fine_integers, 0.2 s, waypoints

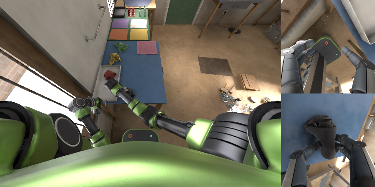R 496 119 802, 34 -58 -74, 37 -64 67, 18, tips 0 -18 144, 12 17 146, -12 17 146. L 330 313 842, 0 0 -100, 71 -71 0, 65, tips 0 42 146, 12 -41 147, -12 -41 147. Base. Head 0 63. Camera 95 2 1575, 45 0 -89, 0 -100 0
49622,11914,80195,23369,6263,2433,1788,0,-1782,14395,1152,1714,14618,-1151,1719,14586,32950,31280,84181,28984,12040,-18,6516,0,4150,14584,1151,-4085,14651,-1152,-4067,14688,0,0,0,7,11007

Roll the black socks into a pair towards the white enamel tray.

49471,12151,79937,23108,6219,2627,310,0,-1542,14326,1152,1485,14557,-1152,1543,14496,32947,31263,84182,28991,12042,-14,6576,0,4179,14585,1151,-4123,14653,-1152,-4021,14691,-14,-2,0,25,11003
